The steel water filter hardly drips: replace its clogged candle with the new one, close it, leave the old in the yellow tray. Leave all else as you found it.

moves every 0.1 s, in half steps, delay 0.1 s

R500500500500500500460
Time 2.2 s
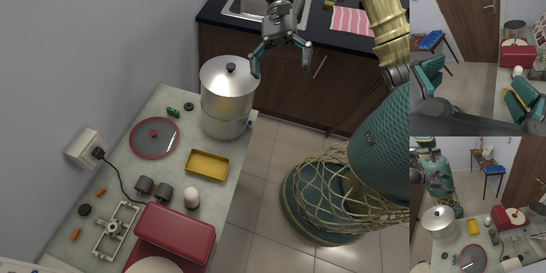C558 R548592357499550413413543525112e631561495

R499500504494500501460
R499498511485498506460
R493500520472502511461
R487498530461512516500
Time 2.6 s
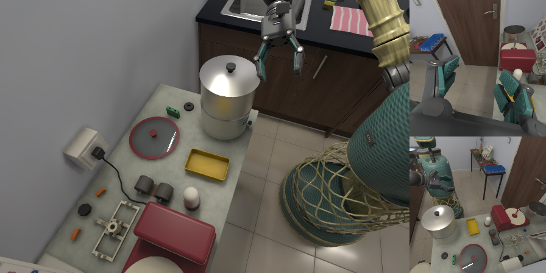C558 R548592359499543410412542522065e631565498

R485498537455524518500
R483496537455530518500
R481498538458536515500
R479498538464540511500
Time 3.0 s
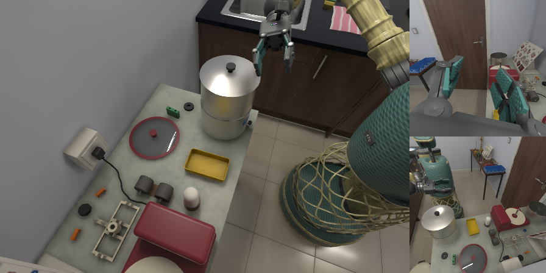C558 R544591366478512403411537525064e633586513

R481500540469544510500
R479502540473548507500
R479504540480552501500
R480506542487554497500e514524513
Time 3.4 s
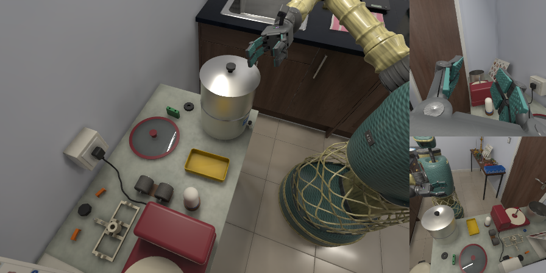C558 R539592375447491416420540546064e636608523

R484504541494554491500e513484501
R483508539500552485500
R483512539509548479500
R487514536516544475500
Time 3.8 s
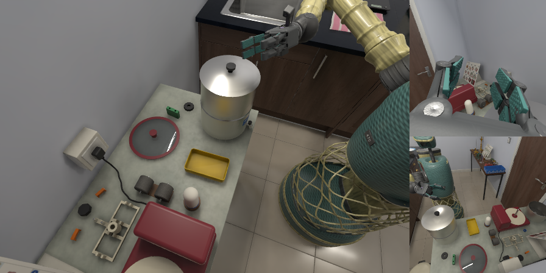C558 R535593384419494441446546570064e639607524

R490516535521540470500
R492518533527536466500
R492516533531530461500
R495516530535524458500
